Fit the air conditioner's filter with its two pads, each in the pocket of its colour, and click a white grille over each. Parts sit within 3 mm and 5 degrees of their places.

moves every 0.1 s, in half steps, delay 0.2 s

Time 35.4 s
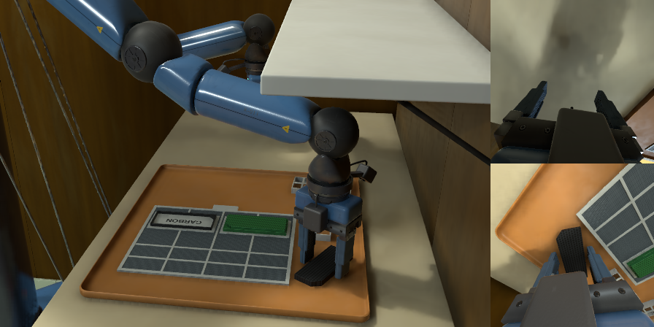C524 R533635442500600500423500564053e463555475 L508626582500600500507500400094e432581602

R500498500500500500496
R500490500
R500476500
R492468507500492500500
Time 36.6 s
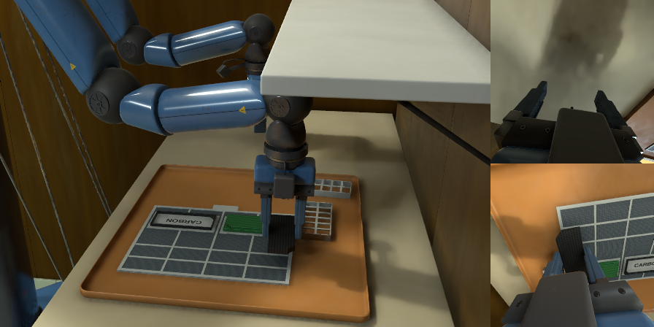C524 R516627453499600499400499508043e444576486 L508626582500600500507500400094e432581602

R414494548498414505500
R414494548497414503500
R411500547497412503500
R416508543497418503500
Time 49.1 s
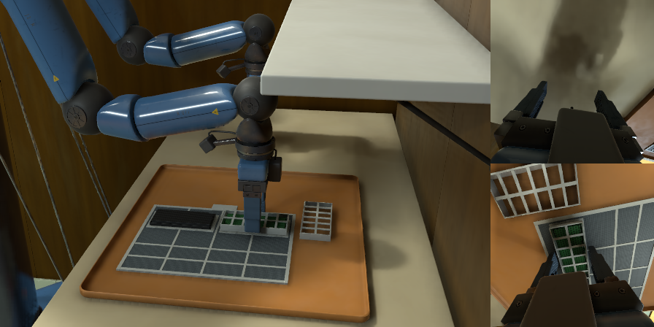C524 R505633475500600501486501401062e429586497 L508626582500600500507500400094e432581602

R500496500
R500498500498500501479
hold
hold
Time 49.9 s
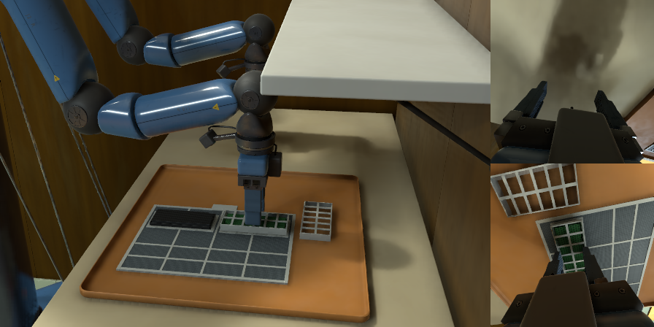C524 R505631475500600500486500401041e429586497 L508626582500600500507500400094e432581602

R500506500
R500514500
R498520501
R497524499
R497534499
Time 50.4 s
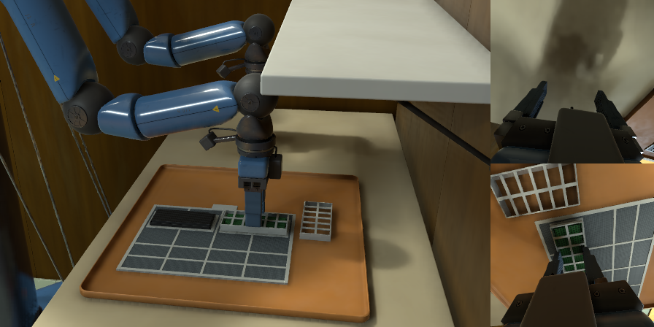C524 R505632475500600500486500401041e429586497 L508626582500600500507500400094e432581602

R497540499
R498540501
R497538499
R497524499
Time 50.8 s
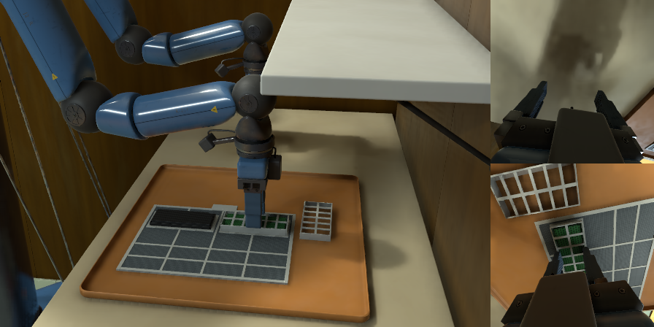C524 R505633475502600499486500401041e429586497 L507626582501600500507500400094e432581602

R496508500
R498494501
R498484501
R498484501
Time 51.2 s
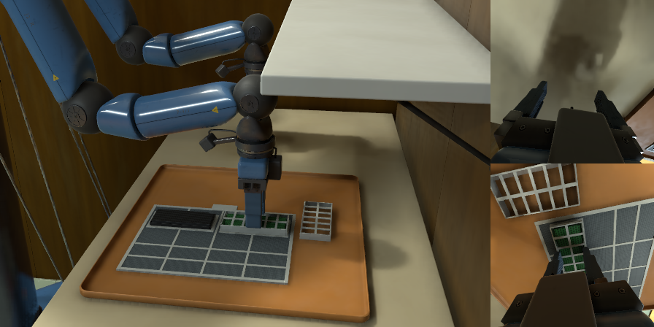C524 R505632475501600500486500401041e429586497 L508626582500600500507500400094e432581602

R496490501
R498496501
hold
hold
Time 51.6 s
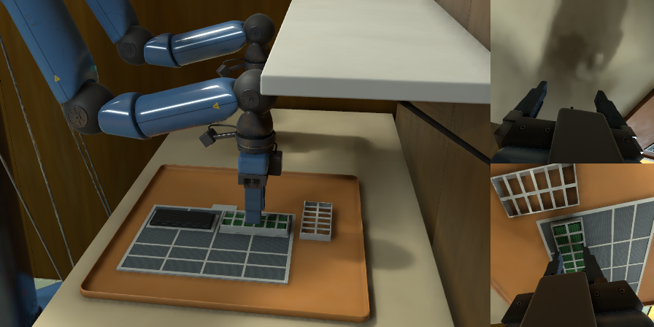C524 R505630475500600500486500401041e429586497 L508626582500600500507500400094e432581602

hold
R507490502500486500500
R516480502500472500526
R529482502500456500500
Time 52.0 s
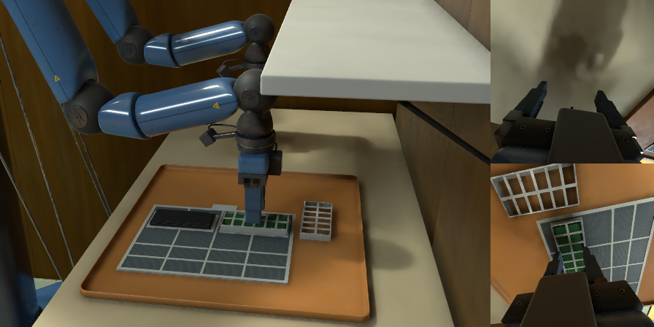C524 R505630475500600500486500401041e429586497 L508626582500600500507500400094e432581602

R537492503500442500500
R543498505500432500500
R545500506500428500500
R548498507500426500500
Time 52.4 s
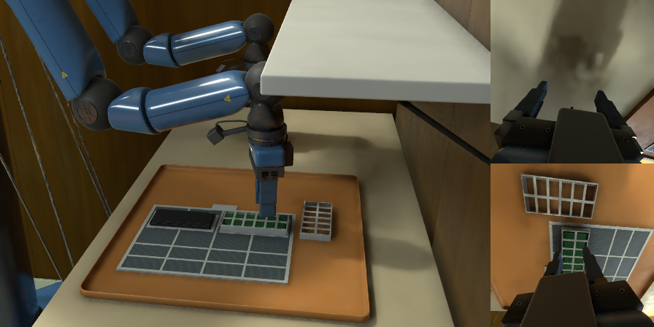C524 R511627476500600500518500402045e435583496 L508626582500600500507500400094e432581602

R548498507500426500500
R546498508502426499500
R546500508502426499500
R542502508499432498500
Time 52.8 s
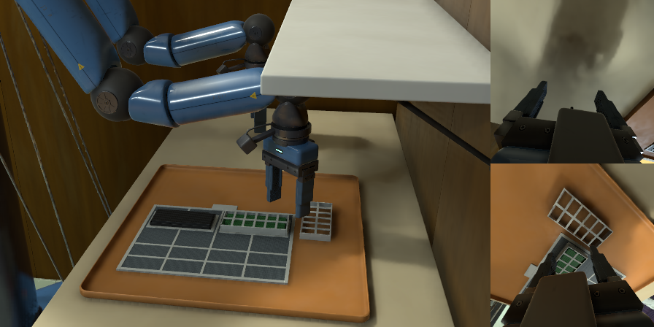C524 R521627477500600500568500427067e444578495 L508626582500600500507500400094e432581602

R535502508499444498500
R528502506499456498500
R519502504500470500500
R510502503500484500500
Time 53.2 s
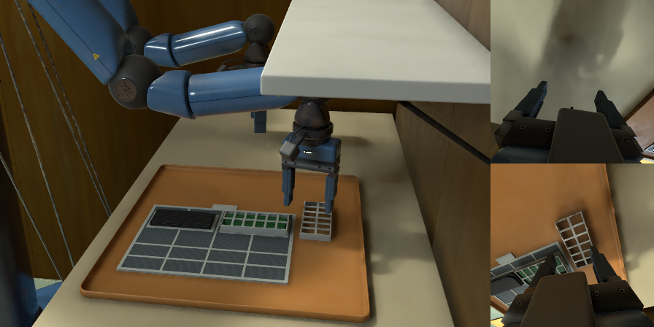C524 R530628479500600500595500469067e452572495 L508626582500600500507500400094e432581602

R504500500499494498500
hold
R500500500500500500500
hold
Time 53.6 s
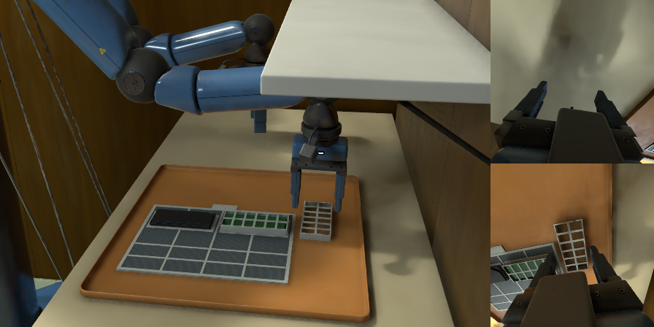C524 R533628479500600500599500484067e455570495 L508626582500600500507500400094e432581602

hold
hold
R498514501
R498528501
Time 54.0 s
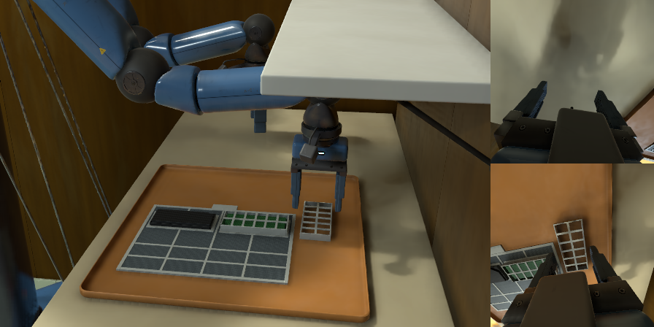C524 R533628479500600500599500484067e455570495 L508626582500600500507500400094e432581602

R498530501
R500524500
R500516500
hold
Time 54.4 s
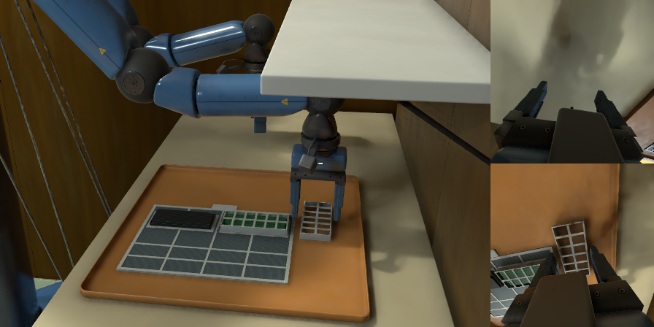C524 R533634479500600500599500484067e455570495 L508626582500600500507500400094e432581602

hold
R499500498
hold
R500500500
R500500500500500500485
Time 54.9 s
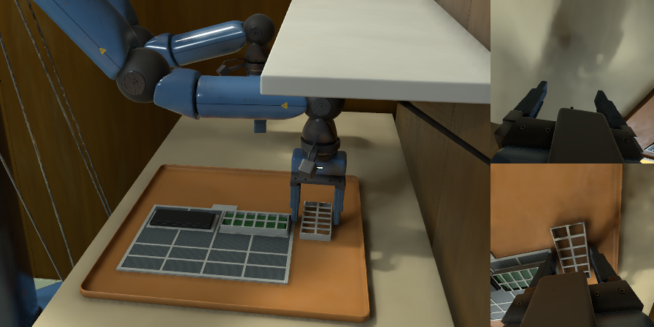C524 R533635479500600500599500484067e455570495 L508626582500600500507500400094e432581602

hold
R500498500
hold
hold
hold
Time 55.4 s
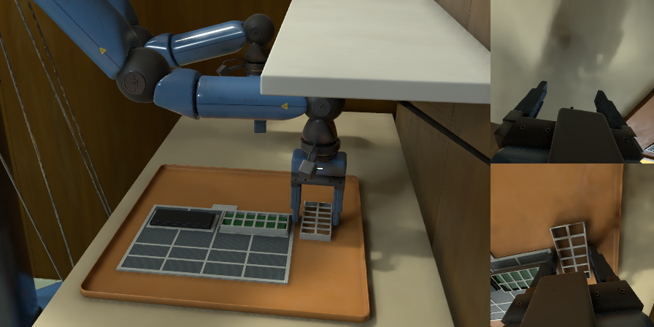C524 R533635479500600500599500484057e455570495 L508626582500600500507500400094e432581602

R498498501
R498484501500500500497
R496470500500502500500
R482462498500512500500
R463464497501526497500
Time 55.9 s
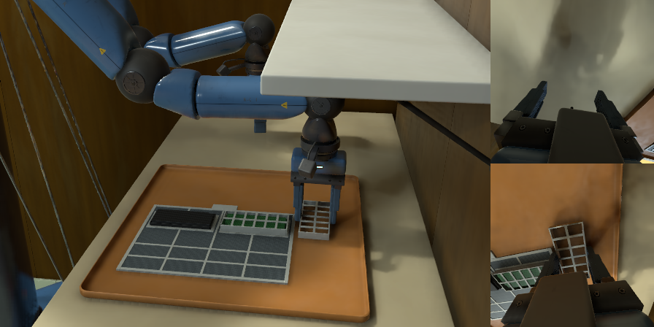C524 R533634479500600500599500484054e455570495 L508626582500600500507500400094e432581602

R436478495501544497500
R416494494499558498500
R402500495499566498500
R393500496501572497500
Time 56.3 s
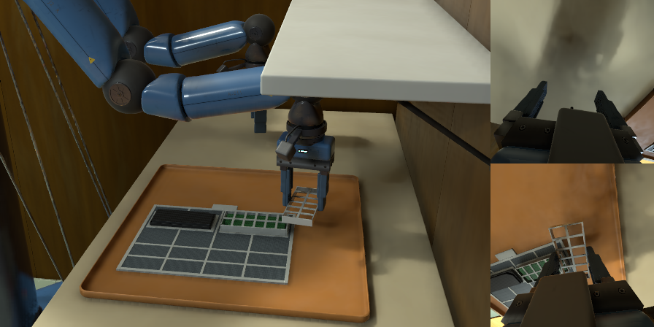C524 R525627479502600500594499465054e446577495 L508626582500600500507500400094e432581602

R392498499499576498500
R394496503500576500500
R394500504500574500500
R396506504497574499500
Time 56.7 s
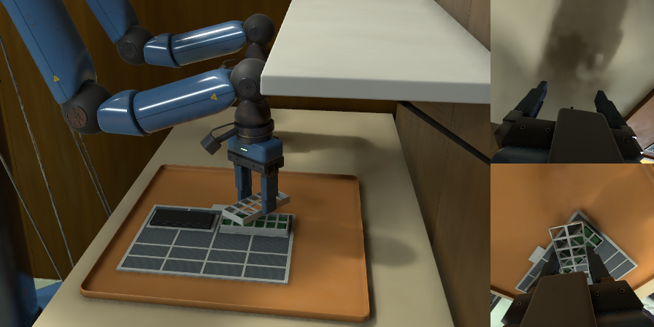C524 R503626478504600498562496422054e426587498 L508626582500600500507500400094e432581602

R404510507497568499500
R417510508498558501500
R438514507498544501500
R459518505498530501500
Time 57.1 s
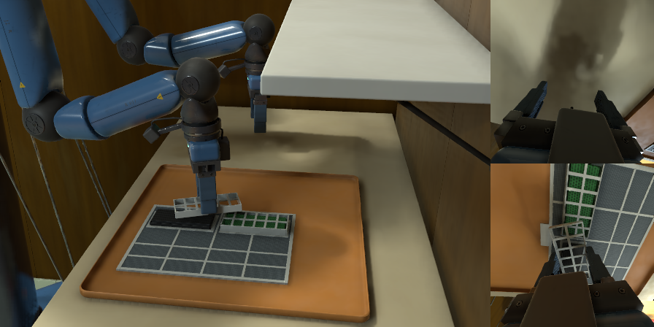C524 R480627479504600495512495401054e405592504 L508626582500600500507500400094e432581602

R477514502500516500500
R490506502501506502500
hold
R500500500500500500500
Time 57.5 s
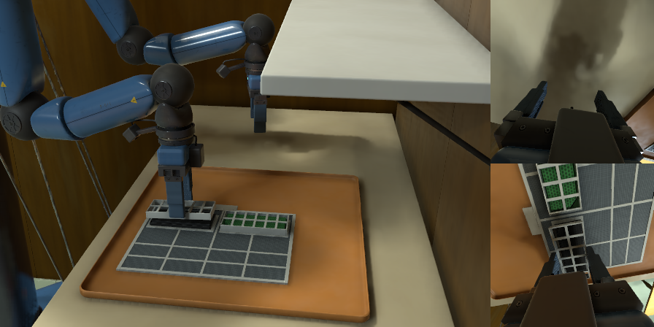C524 R470630480503600494487494401054e395593506 L508626582500600500507500400094e432581602

hold
hold
hold
R503500501
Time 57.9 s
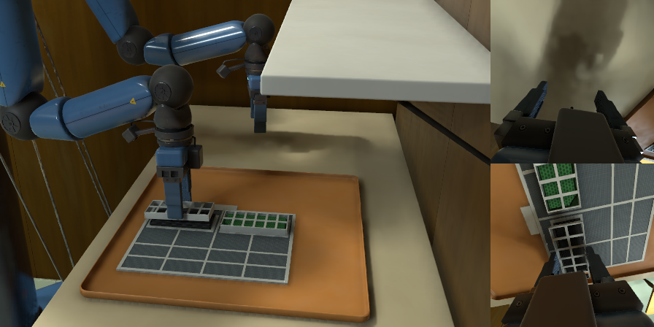C524 R470630480502600494486494401054e395593507 L508626582500600500507500400094e432581602

R504502500499500498500
R504506499
R502508499
R501506497
R503504497
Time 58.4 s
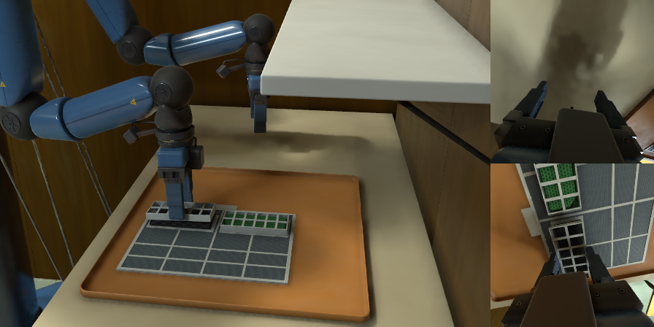C524 R471631480503600493486494401054e395593507 L508626582500600500507500400094e432581602

R503504497
R503504497
R501504497
R500504500503500501500
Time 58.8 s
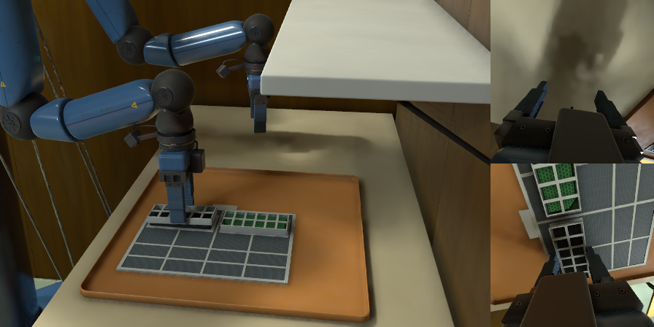C524 R471633480503600493486494401054e395593506 L508626582500600500507500400094e432581602

R498504501507500502500
R498506501512500504500
R500504500510500503500
hold
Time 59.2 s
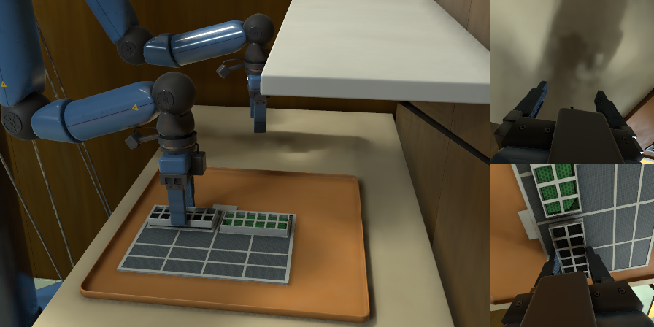C524 R471633479502600496486496401054e396593506 L508626582500600500507500400094e432581602

hold
R500502500500500500508
hold
hold
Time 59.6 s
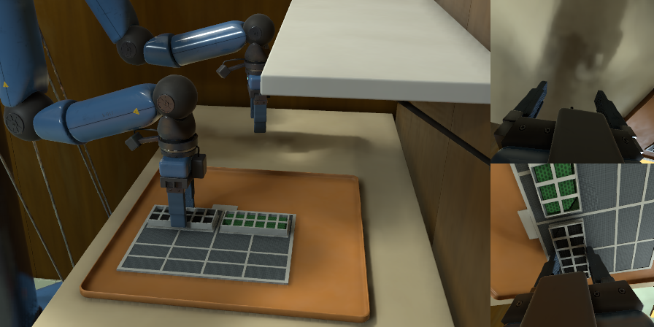C524 R471634479501600501486501401054e398593506 L508626582500600500507500400094e432581602

R500500500
R500494500
R500484500
R500482500498498501500
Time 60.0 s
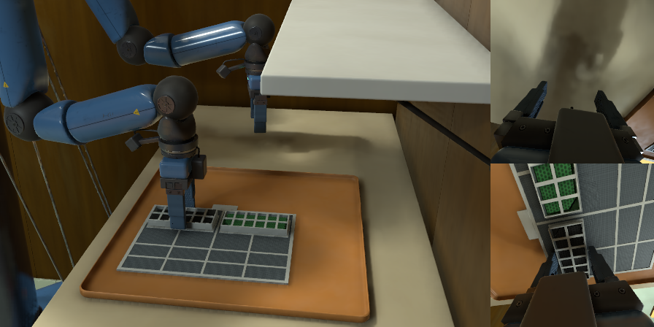C524 R471634479501600501486501401062e398593506 L508626582500600500507500400094e432581602

R500488500
hold
hold
R500500500500500500479
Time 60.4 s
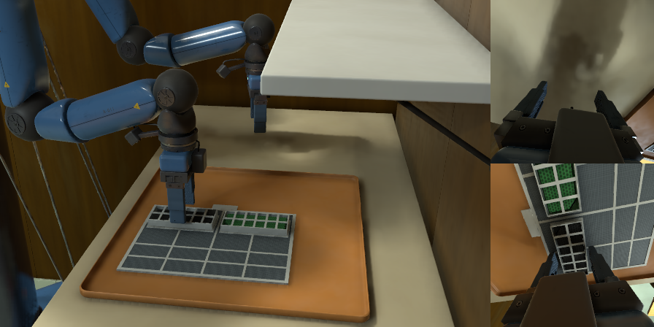C524 R471631479500600500487500401062e398593505 L508626582500600500507500400094e432581602

hold
hold
hold
hold
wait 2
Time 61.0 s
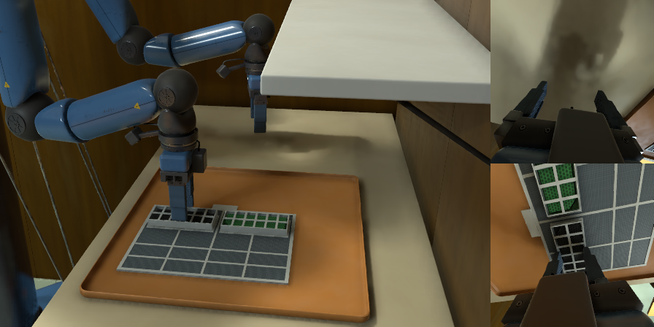C524 R471631479500600500487500401042e398593505 L508626582500600500507500400094e432581602

R500506500
R500514500
R500518500
R500524500
R500534500
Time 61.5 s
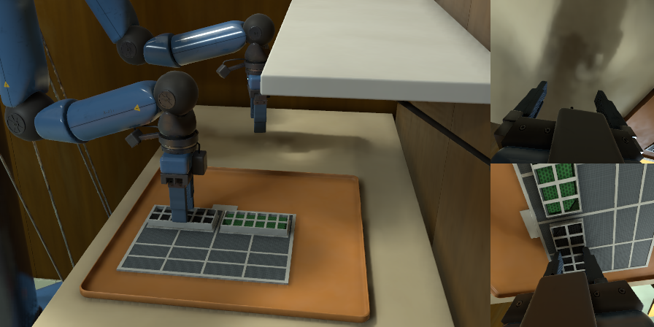C524 R472632479501600500487500401041e398593505 L508626582500600500507500400094e432581602

R499540498
R499540498
hold
R500524500
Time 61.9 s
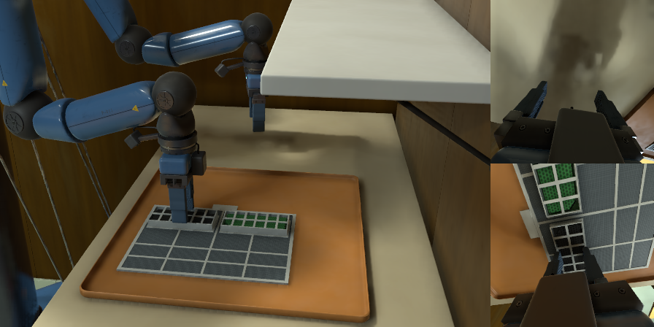C524 R472633479502600499487500401041e398592505 L507626582501600500507500400094e432581602

R500508500
R500496500
R500484500
R498484501
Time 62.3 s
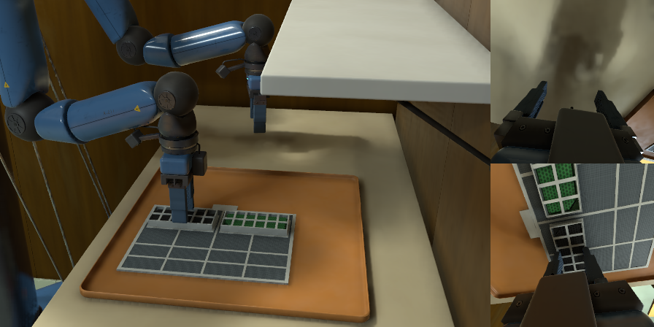C524 R472632479500600500487500401041e398593505 L508626582500600500507500400094e432581602

hold
R498498501
hold
hold
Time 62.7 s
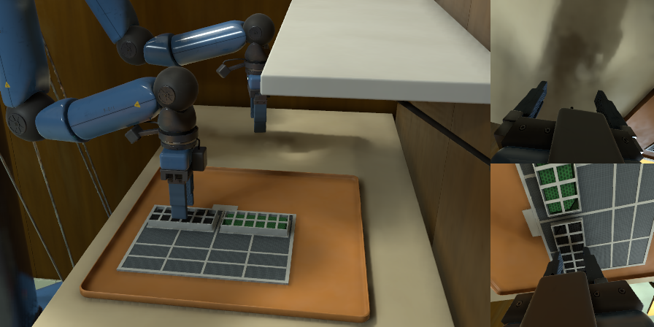C524 R471630479500600500487500401041e399593505 L508626582500600500507500400094e432581602

R500484500500500500540
R500464500499500496540
R500452500496500489540
R498446501495500482540
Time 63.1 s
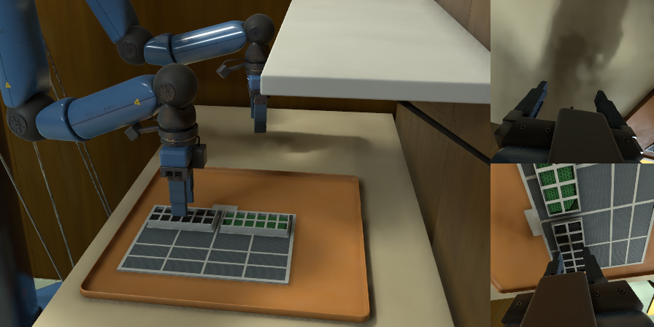C524 R472628479501600500487500401041e399593505 L508626582500600500507500400094e432581602

R498442501495500481536
R499442498493500481500
R502452499493500483500
R502464499495500487500
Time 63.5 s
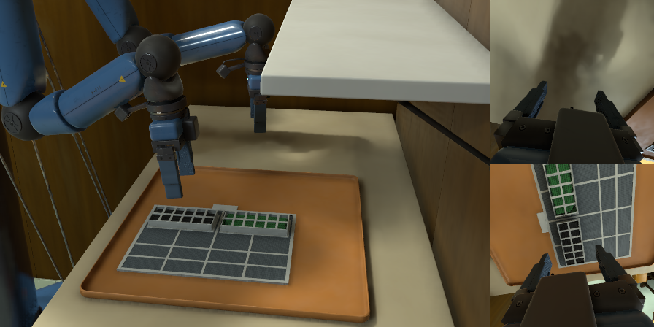C524 R471615479514599496487497401093e396593506 L508626582500600500507500400094e432581602

R500480500
hold
R500500500
hold
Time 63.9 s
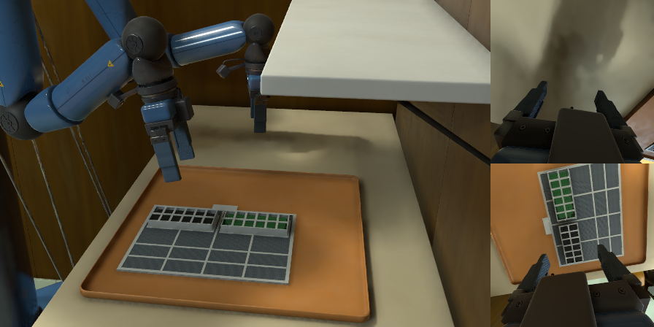C524 R472609479521597492487495401094e395593507 L508626582500600500507500400094e432581602

hold
hold
hold
hold
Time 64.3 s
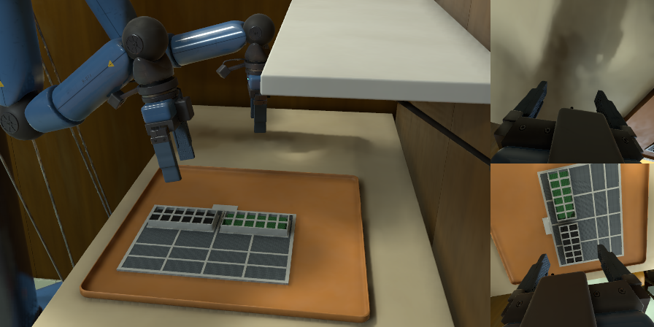C524 R472609479521597493487495401094e395593507 L508626582500600500507500400094e432581602

hold
hold
hold
hold
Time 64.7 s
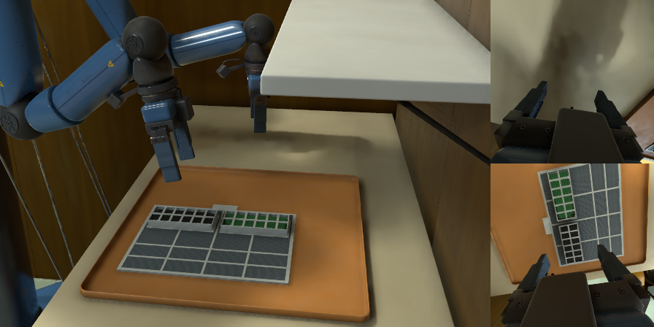C524 R472609479521597493487495401094e395593507 L508626582500600500507500400094e432581602

done
